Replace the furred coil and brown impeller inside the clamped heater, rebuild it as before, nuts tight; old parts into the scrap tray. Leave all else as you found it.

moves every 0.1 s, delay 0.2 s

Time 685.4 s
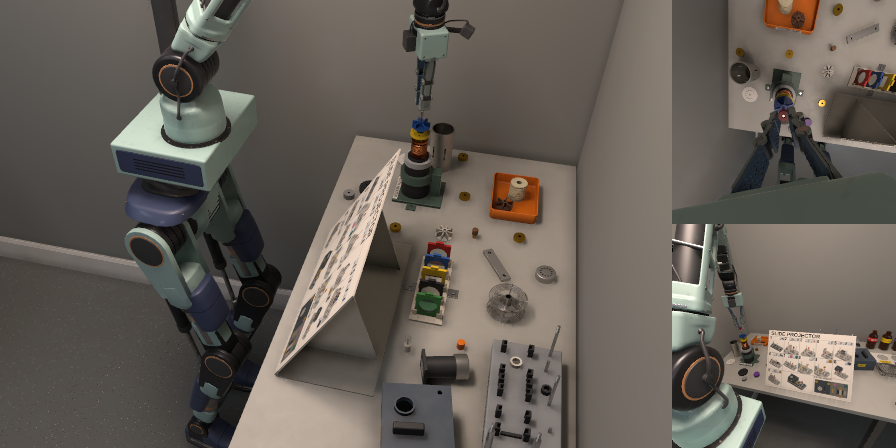C541 R548709592500600500518500402016e475602562

hold
R500502500
R500504500
R500505500
R500505500
R500505500
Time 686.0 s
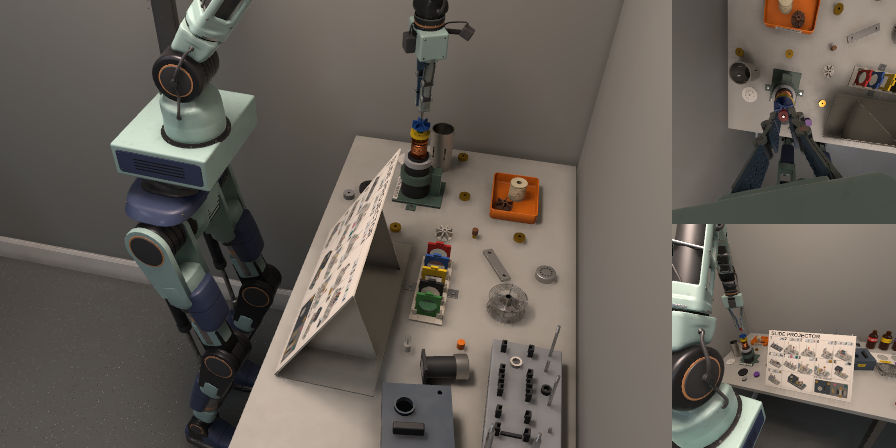C541 R548710592500600500518500402016e475602562

R500504500
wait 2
R499503501
hold
R498503502
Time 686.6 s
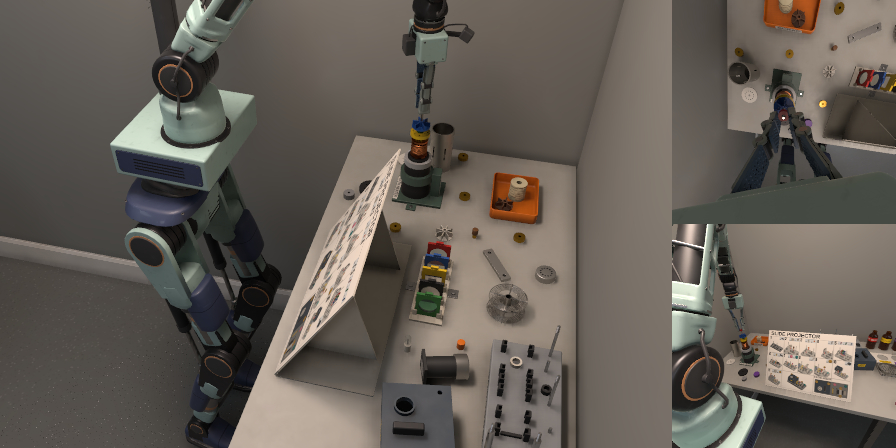C541 R548712592501600500518500402016e475602562

hold
hold
hold
hold
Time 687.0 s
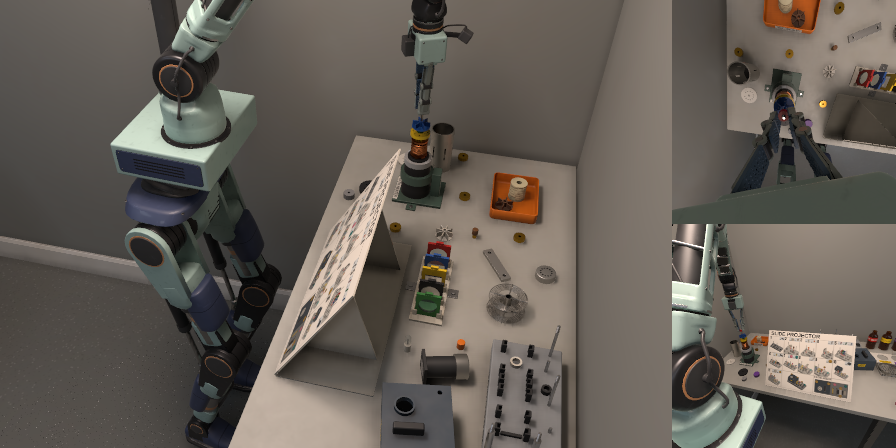C541 R548712592501600500518500402016e475602562

R499507501
R500513500
R500514500
R500510500
R500508500
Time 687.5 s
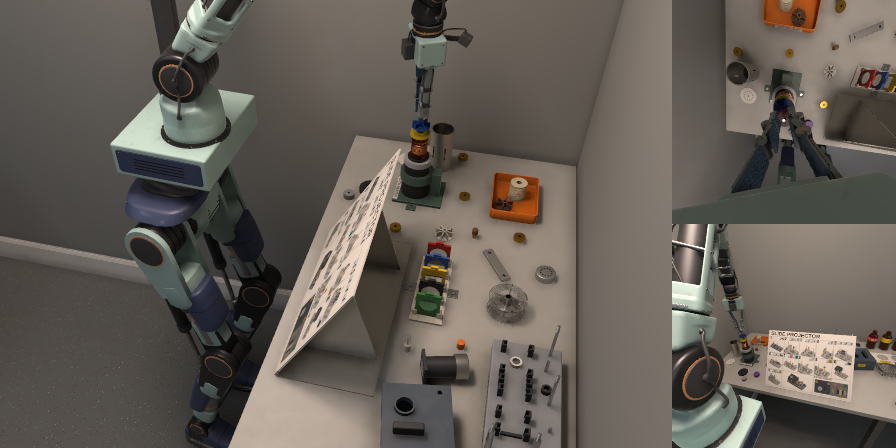C541 R548715592501600500518500402016e477603562

R500507500
R500509500
R500511500e506505496
hold
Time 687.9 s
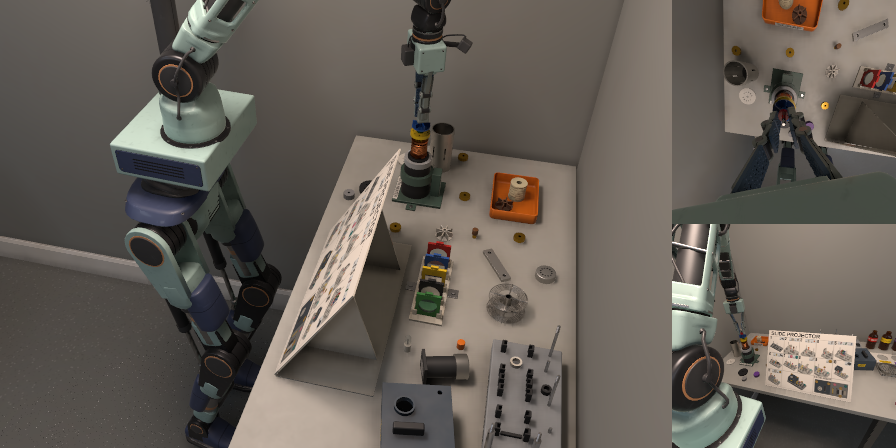C541 R548718592501600500518500402016e478604562

hold
hold
R500507500
R500504500
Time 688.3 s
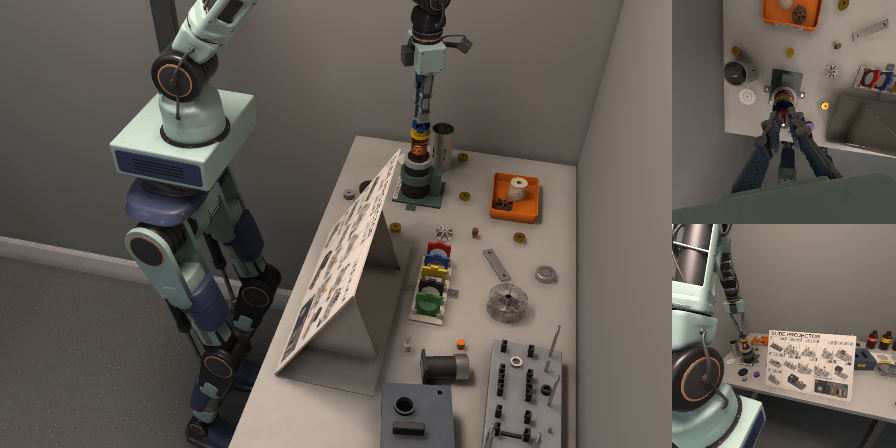C541 R548718592501600500518500402016e478605561

R500500500
R500498500
R500497500
hold
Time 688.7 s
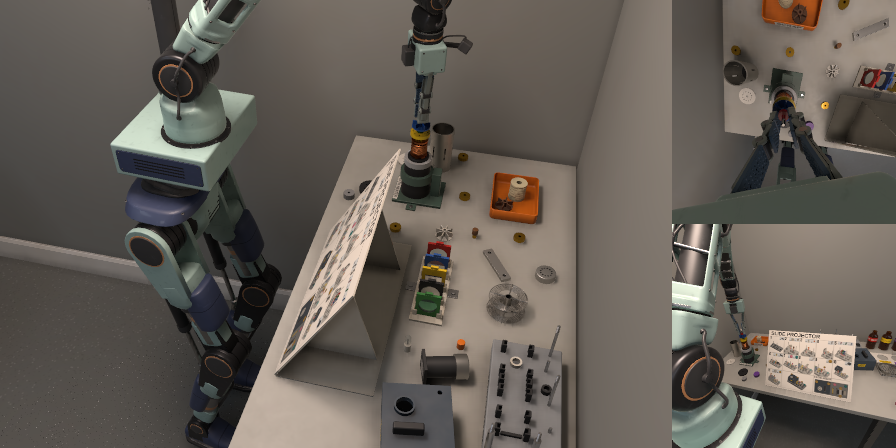C541 R548718592500600500518500402016e478605561

hold
R500498500500500500514
R500500500
hold
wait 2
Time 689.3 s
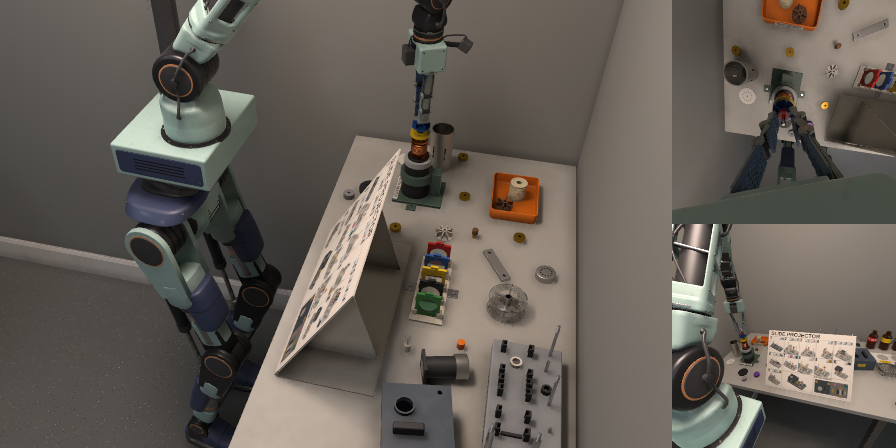C541 R548717592500600500518500402027e478604561

hold
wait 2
R500493500500501500500
R500484500500502500500
R501473502500504500500
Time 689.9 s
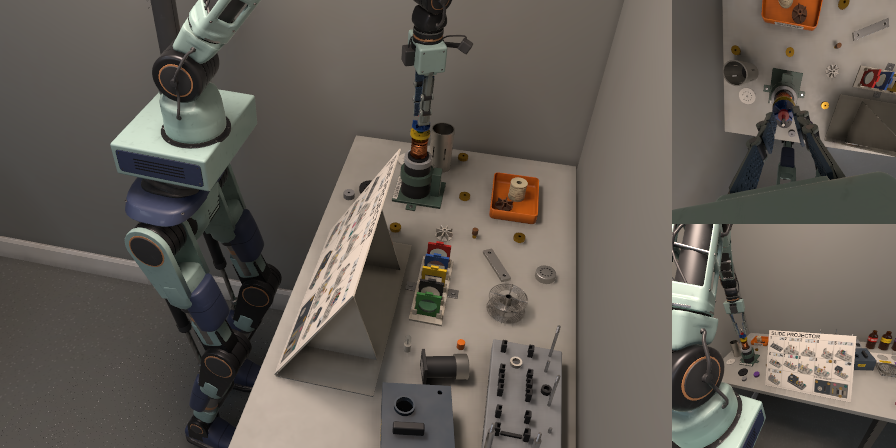C541 R548717592500600500518500402030e478604561

R504467506500506500540
R512476517500508500540
R519489528500509501540
R526500537500509501500
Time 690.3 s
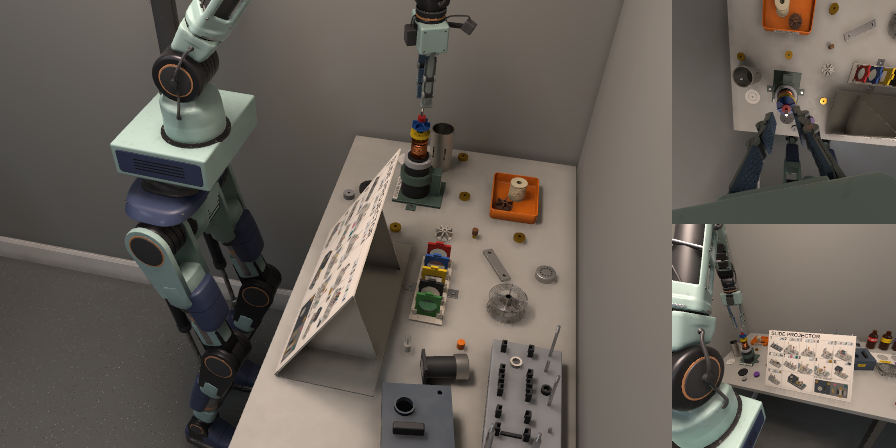C541 R549705594501600500511500401036e474602562

R529507542500510500500
R526518539500511500500
R523530533500512499500
R516542522500512499500
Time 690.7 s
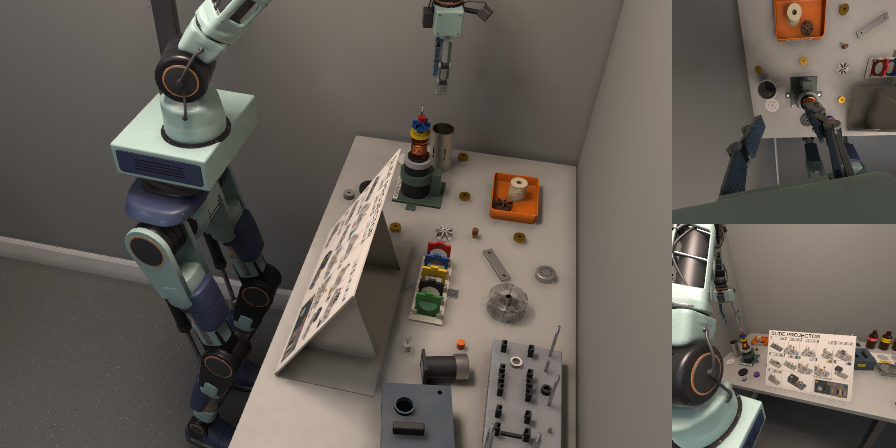C541 R560706610499600500496500400072e485609570

R509549513500512499500
R504548505501509499500
R501544501501505499500e512516500
R500531499
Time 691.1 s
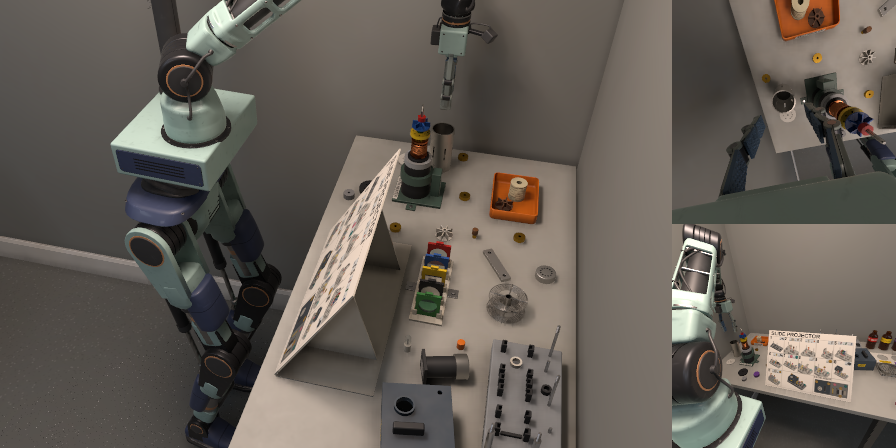C541 R566724619499600500478499402072e495621579

R499517499
R499508499
R500504500
R500502500
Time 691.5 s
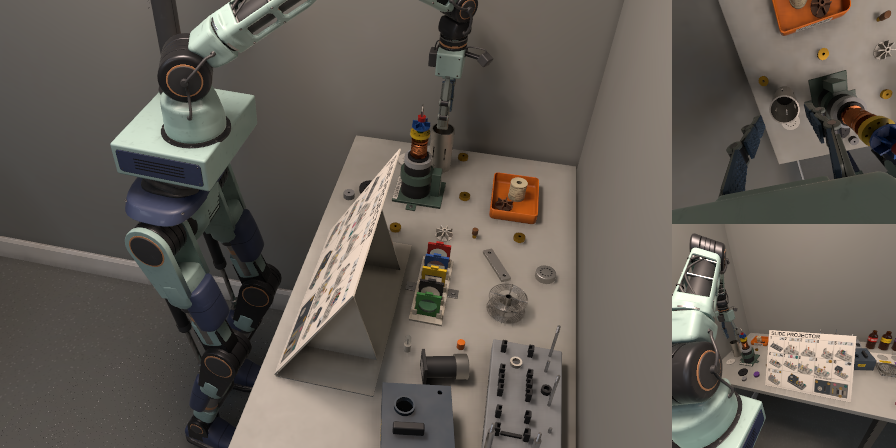C541 R566736619500600500475500403072e499626580

hold
R500500500500501500500
hold
R500500500
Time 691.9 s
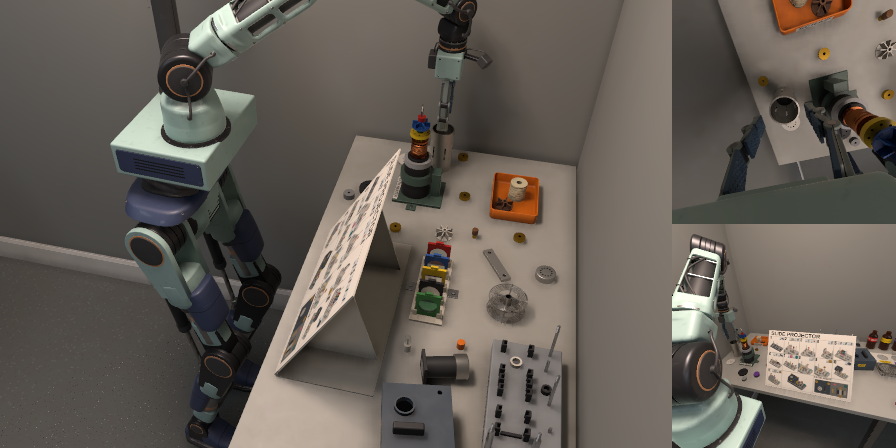C541 R566737619500600500475500403072e499627580

R500501500
R500507500
R500514500
R500519500
R500520500
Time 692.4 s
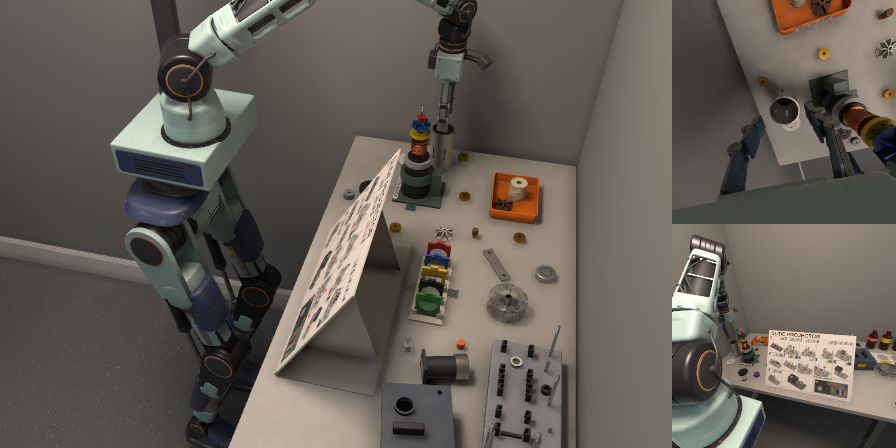C541 R567738619500600500474500403072e500627580

R500516500
R500510500
R499505499
hold
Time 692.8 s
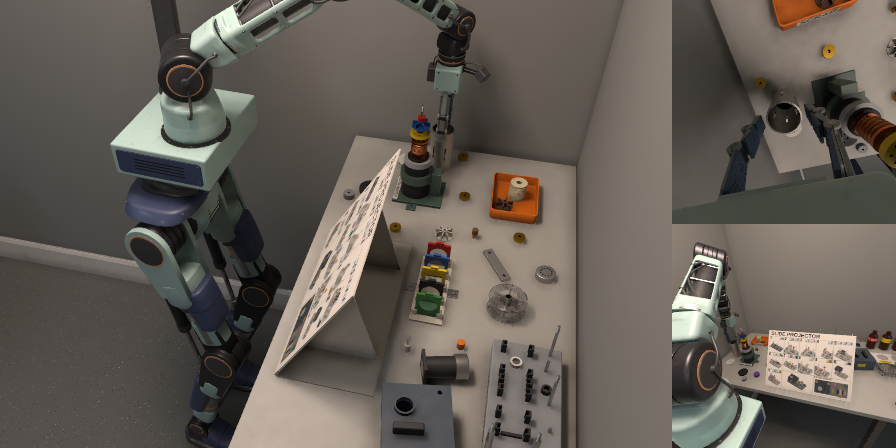C541 R567746619500600500475500403072e502631581

R500500500
R501500501500500500460
R500500501500500500460
R500500500500500500460
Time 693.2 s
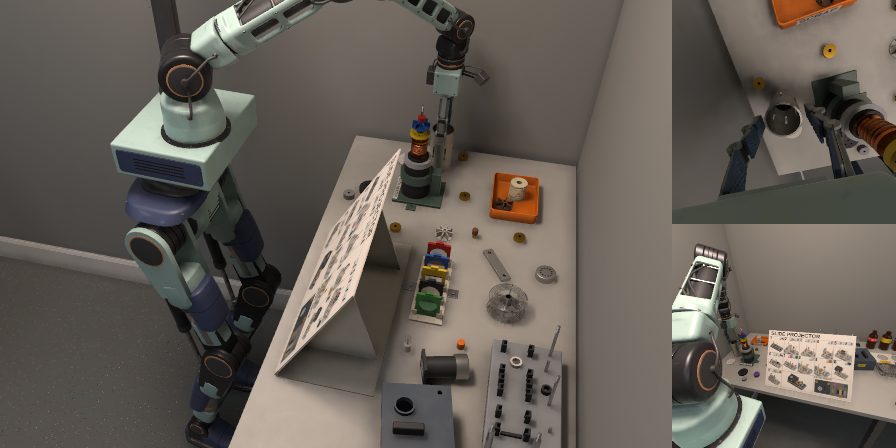C541 R566747619500600500475500403072e502632581

R500500500500500500460
R500500500500500500490
R500500500500500500490
R500500500500500500490
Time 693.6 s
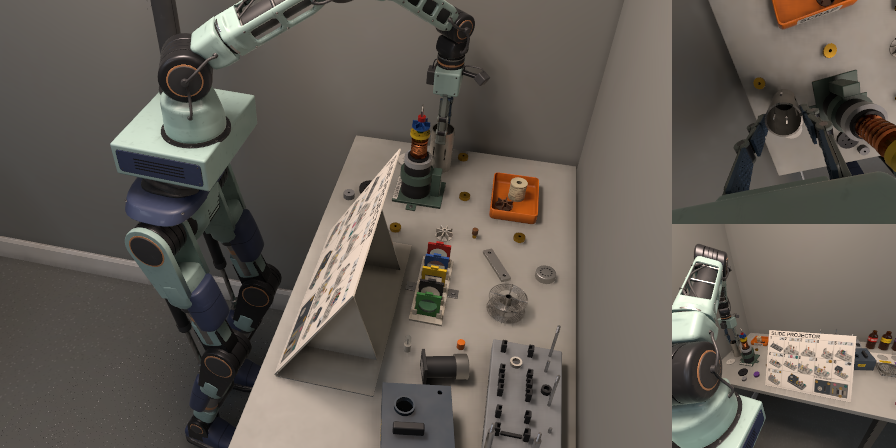C541 R567748619500600500475500403056e502632581

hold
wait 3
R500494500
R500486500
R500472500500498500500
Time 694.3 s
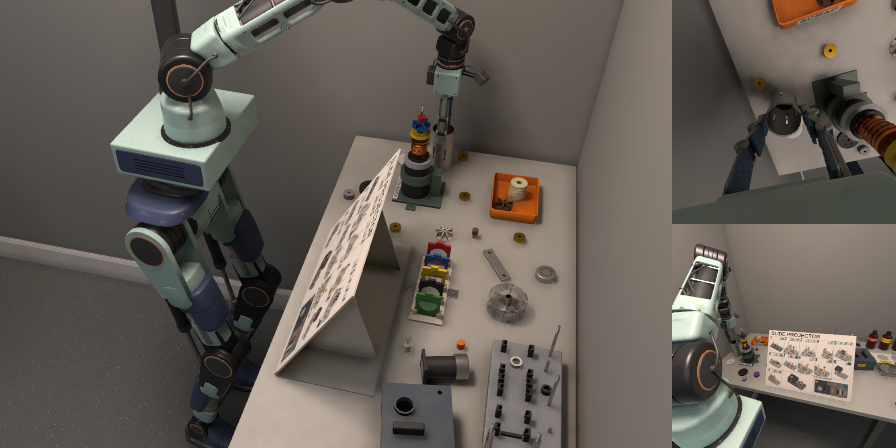C541 R567748619500600500475500403056e502632581

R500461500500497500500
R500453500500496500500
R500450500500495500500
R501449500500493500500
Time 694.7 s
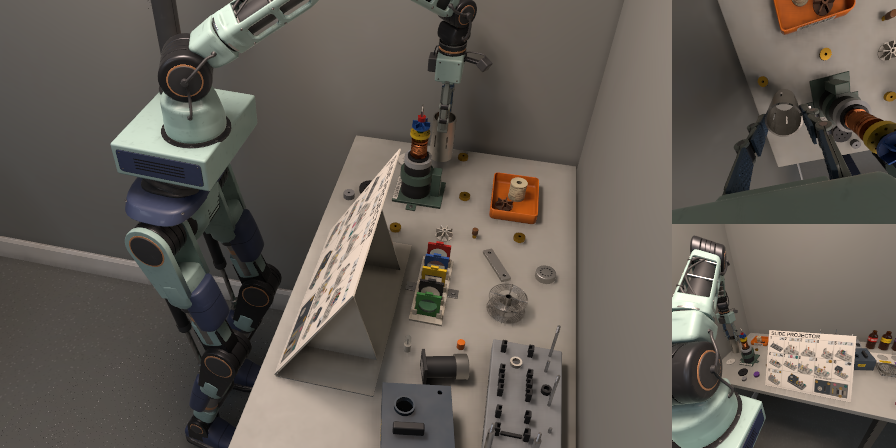C541 R567736619500600500477500403057e499626580

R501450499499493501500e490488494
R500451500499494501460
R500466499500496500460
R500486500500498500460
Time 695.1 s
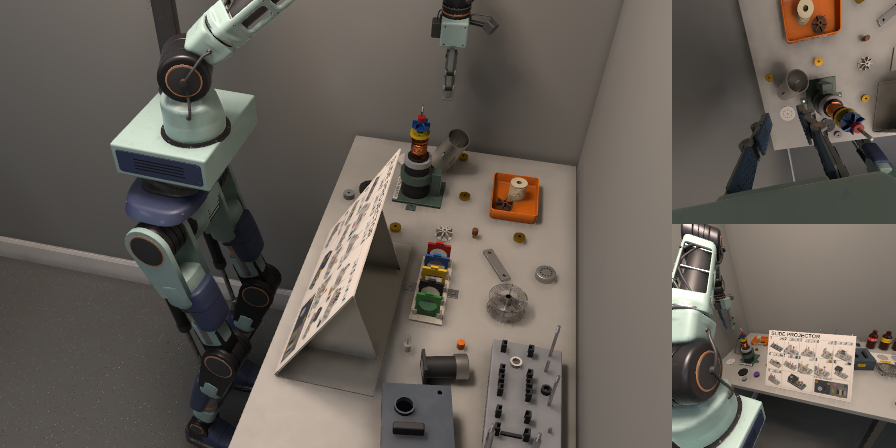C541 R567712619500600500487500401047e493617577

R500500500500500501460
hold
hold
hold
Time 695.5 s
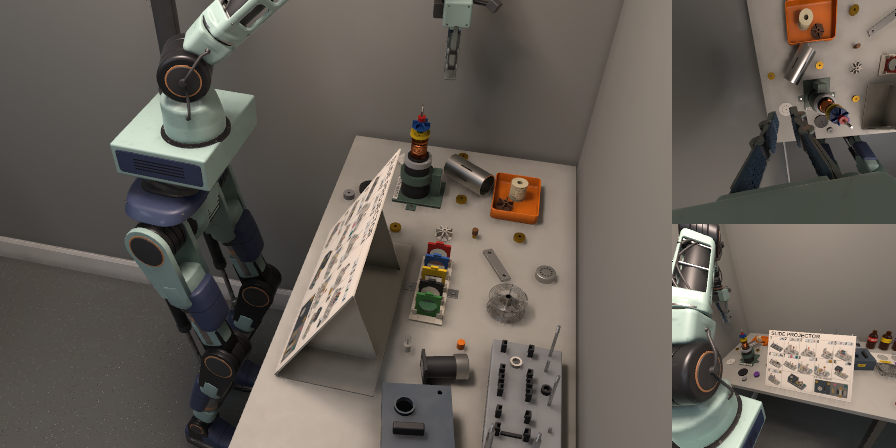C541 R567705619500600500490500401009e492617577

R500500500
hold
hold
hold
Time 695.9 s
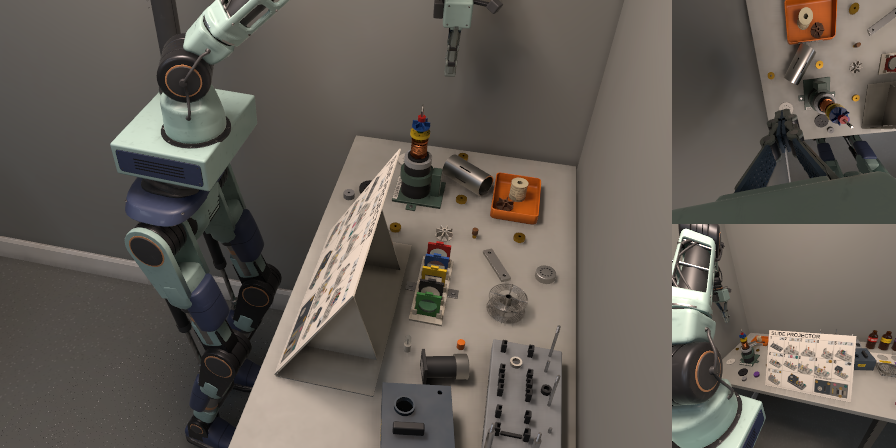C541 R566705619500600500490500401000e492617577

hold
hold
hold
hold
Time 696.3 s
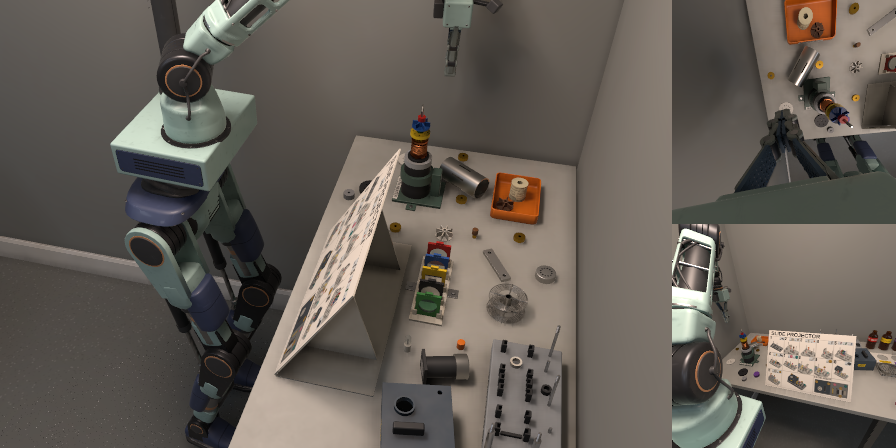C541 R566705619500600500490500401000e492617577

R502504497500491499540
R505509493500482498540
R506512489500476497540
R507513489500473496540
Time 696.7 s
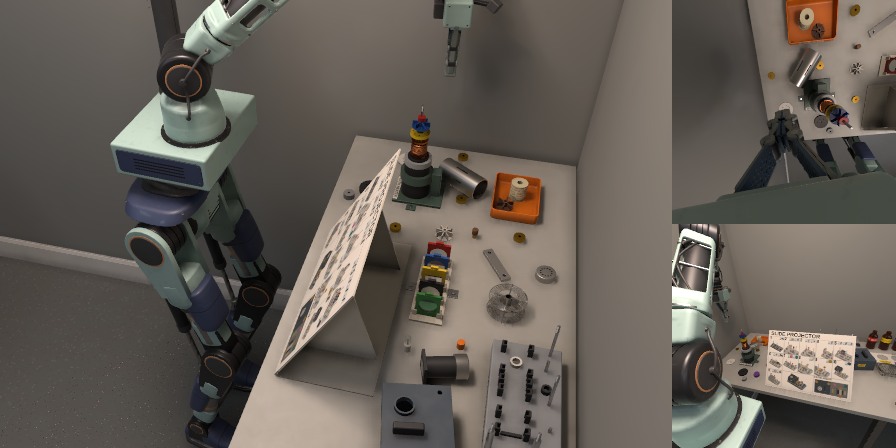C541 R567706618500600500495500400000e492617577

R507513489501471496540
R507514489501471497540
R507514489502472497530
R506514489502472497500
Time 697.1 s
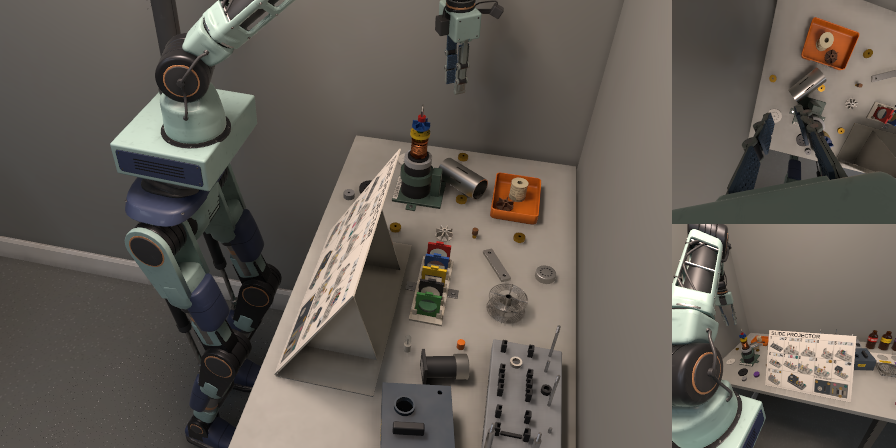C541 R570711614505600502534500406046e493617571

R507513488502471497500
R507513489502472497500
R507513489503472497500
R506514489503472498500e509517476
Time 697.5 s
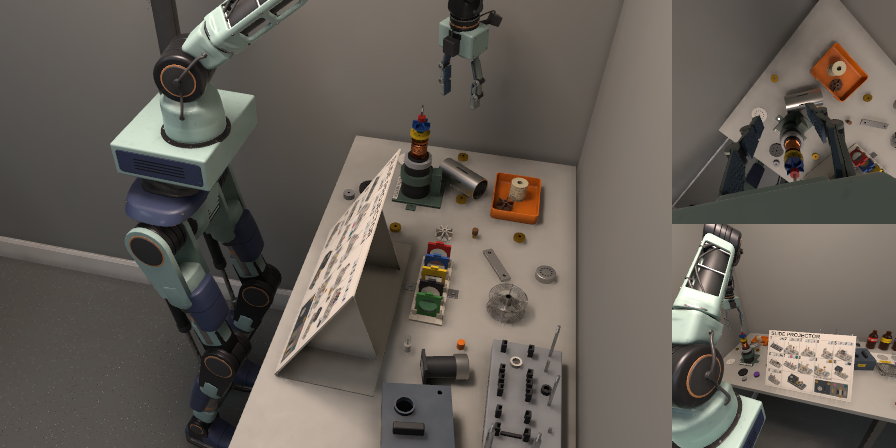C541 R573718609507599507571500430076e495620563

R507514488503472498500
R507514488503471499500
R506513489503472499500
R506514489503472499500
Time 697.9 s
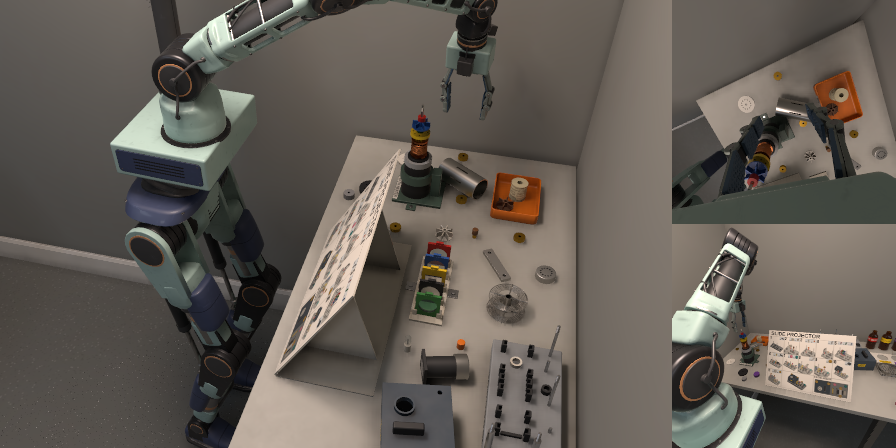C541 R576724604505599515594500466076e499627554

R506514488503472500500
R506515488503471500500
R506516489504472500500
R506519488504472501500
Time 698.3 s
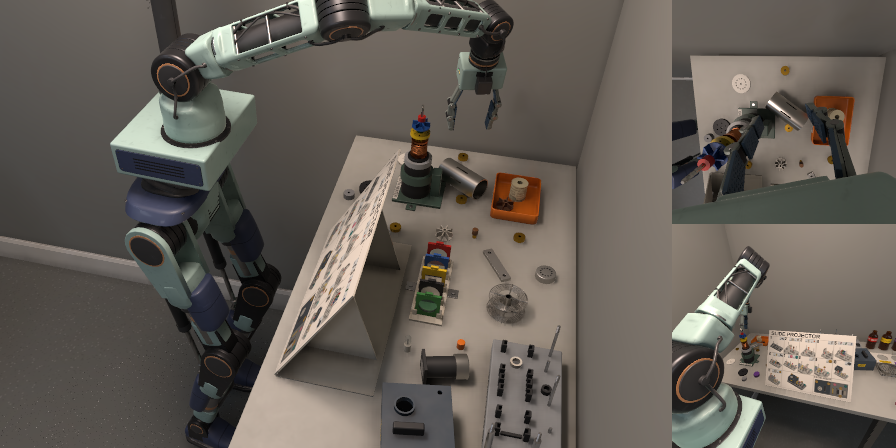C541 R578730599498598520600500509076e504638548

R506523489504474502500
R506528491504476502500
R504531493504484502500
R502531495503491502500
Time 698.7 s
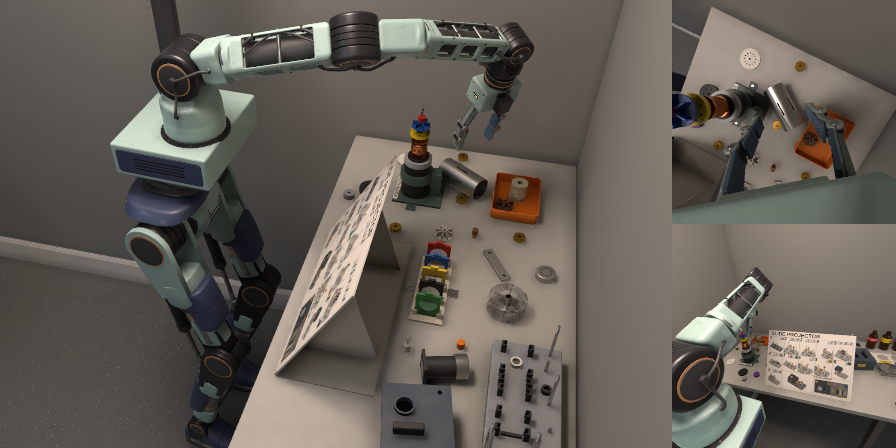C541 R581738594486596524587500549076e510653549

R501524497502496502500
R500516500501499501500
R500508500
R500504500
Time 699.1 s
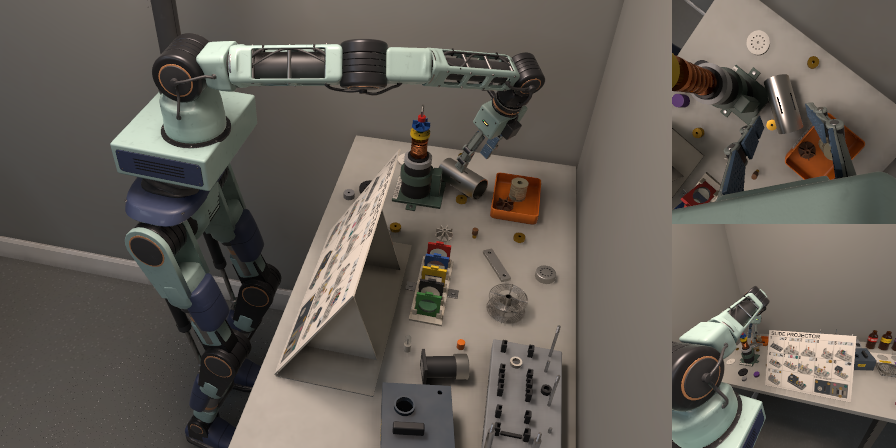C541 R582750591478594526578500563076e513668554

hold
hold
hold
R499506501
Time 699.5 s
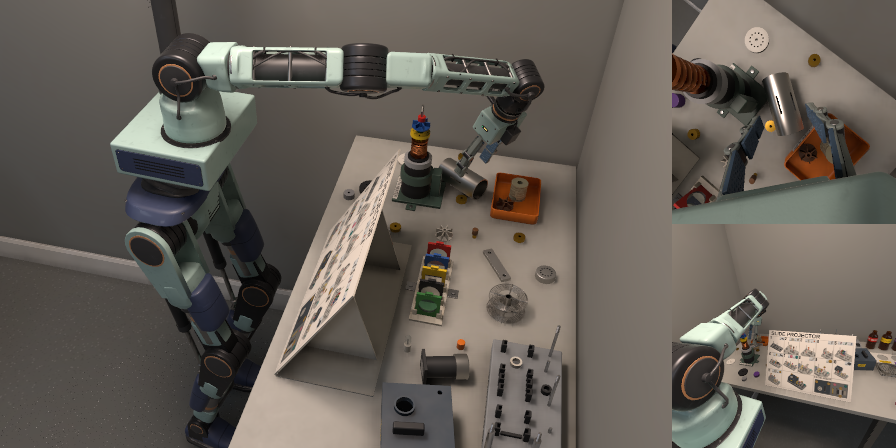C541 R582753591478594526578500563076e513669554

R498513502500499500500
R497519503500498500500
R497521503
R497519503500499500500
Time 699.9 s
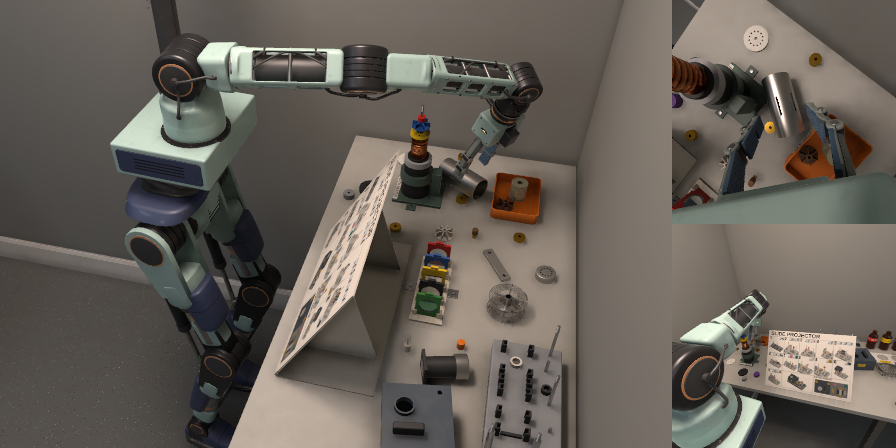C541 R582755592478594526577500564076e514671555

R498513502
R498509502
R498509502
R498509502
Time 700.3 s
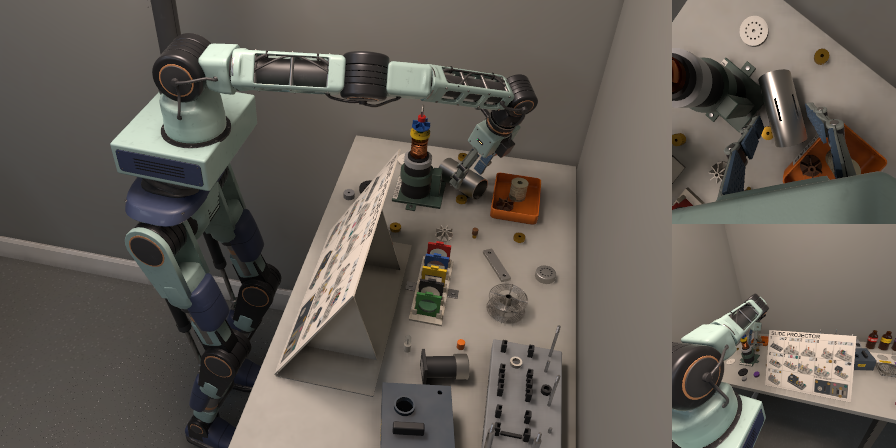C541 R581763593478594526576500565076e514674555

R499508502
hold
R500501500
R500500500500500500460
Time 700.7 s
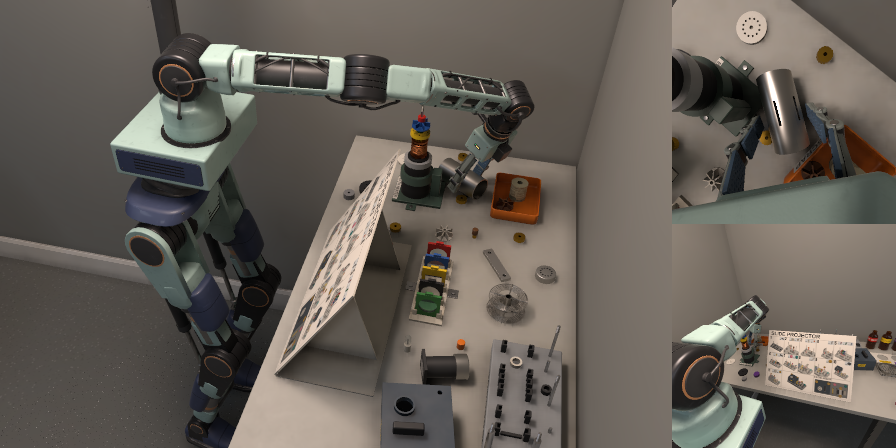C541 R580767594478594526576500565076e514676555

R500500500500500500460
R500500500500500500460
R500499500500500500460
R500499500500500500460
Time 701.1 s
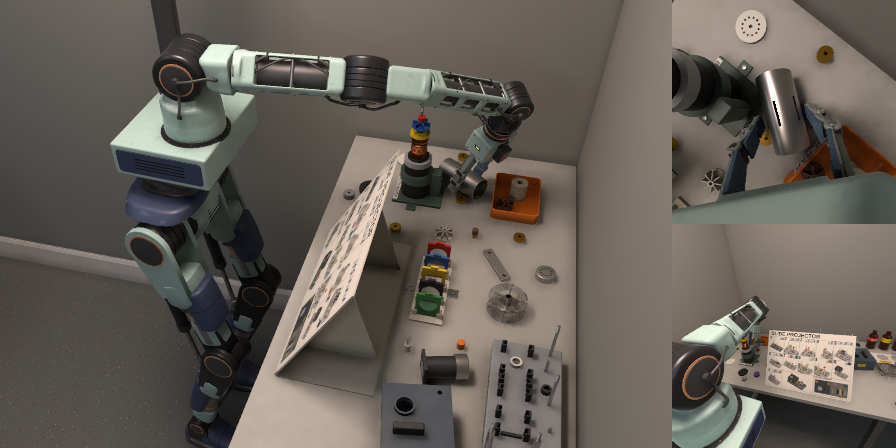C541 R580767594478594526576500565067e514676556

R500499500500500500490
R500500500500500500490
R500500500500500500490
hold
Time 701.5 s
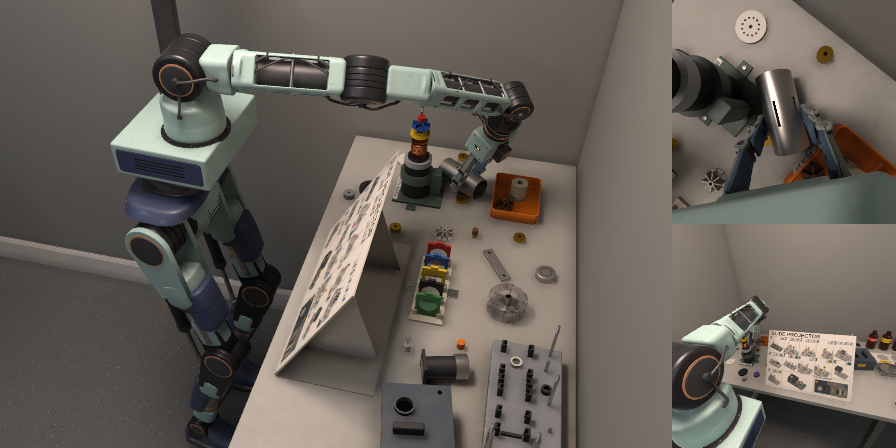C541 R580767594478594526576500565056e514676555

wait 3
R500493500
R500486500e498493494
R500477501498499498500
R501472503496497496500
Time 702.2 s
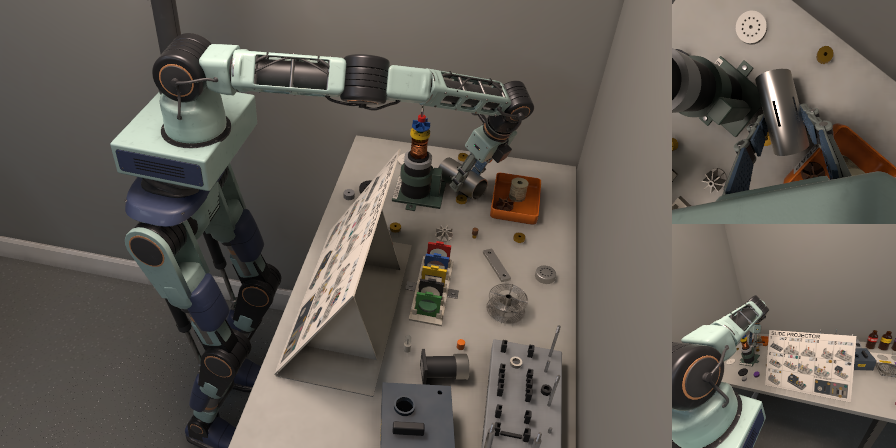C541 R580766594478594526576500565056e514675555

R503475505493494493500
R503483507490492491500
R504490509489491489500
R504492509489490488500
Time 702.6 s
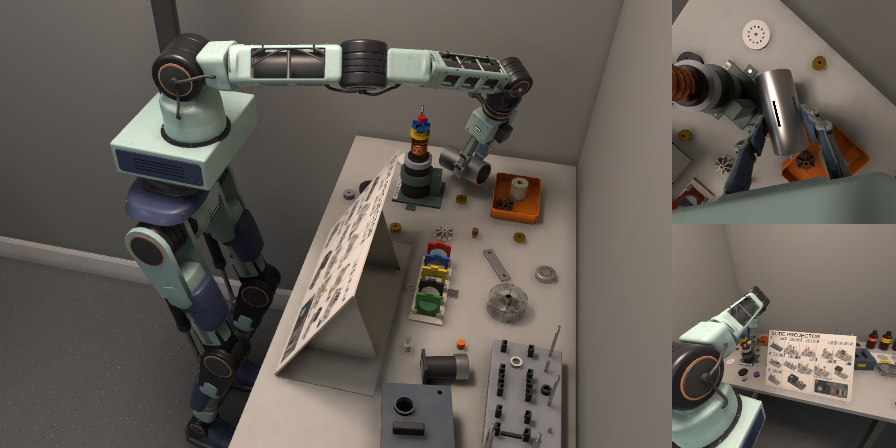C541 R580756595483597519573500569056e513665553

R503494508489491487500
R504495509490491487500
R504495509491491487500
R504496509491491486500
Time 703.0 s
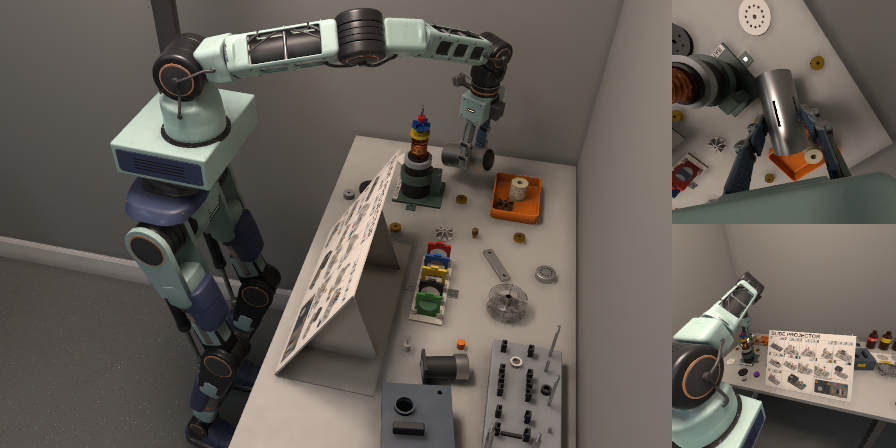C541 R582752599500600500563500578056e511652557

R503495509491491486500
R503495509491491486500e493481515
R504495509492491486500
R503496509493491486500
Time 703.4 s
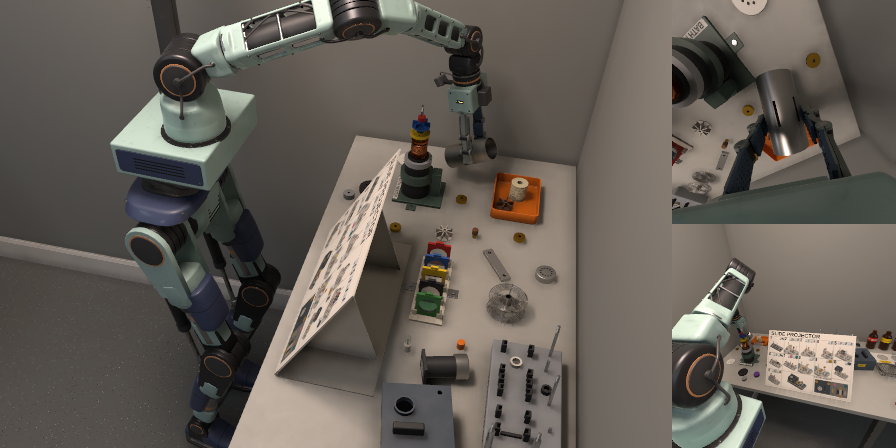C541 R584751602522597487551500586056e508642564

R502496509493492485500
R501496509493492484500
R500496510494492484500
R499497510495492485500
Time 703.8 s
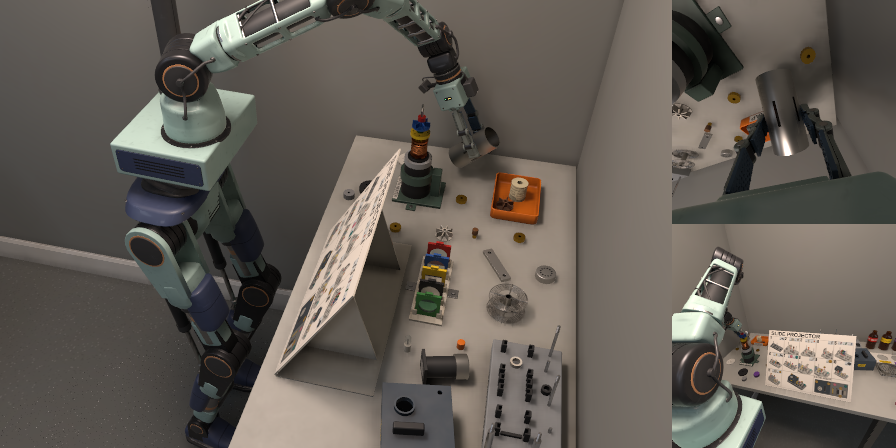C541 R585749606545587481539500592056e504634572

R497497509495493484500e498500516
R495498509495494484500
R491500510495494483500
R486501510496496483500
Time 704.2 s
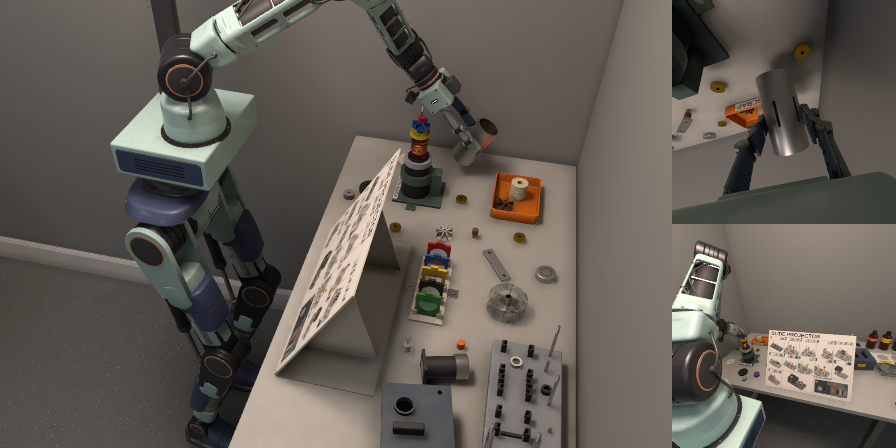C541 R585748610567572481527500596056e502631581

R475504512496499483500
R466507512496501483500
R465513511496502485500
R472516507497503489500e505535528
